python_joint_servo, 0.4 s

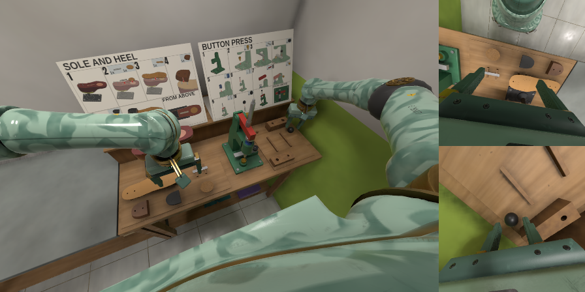R joints 82 57 -112 49 127 -70 38, 486 -566 51, 1 0 -100, 50 86 0, 46. L joints 97 17 -103 116 113 -93 127, 348 20 182, 0 0 -100, 0 100 0, 110. Torso joints 355. Base. Camera 128 -26 601, 55 -21 -81, -35 -94 0
right.servo_j([1.429, 0.999, -1.949, 0.859, 2.211, -1.218, 0.665])
right.gripper.move(0.046)
left.servo_j([1.693, 0.290, -1.802, 2.022, 1.964, -1.620, 2.225])
left.gripper.move(0.110)
torso.move(0.355)
base.move(0.000, 0.000, 0.000)

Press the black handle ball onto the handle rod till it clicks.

right.servo_j([1.351, 0.948, -1.921, 0.767, 2.231, -1.181, 0.601])
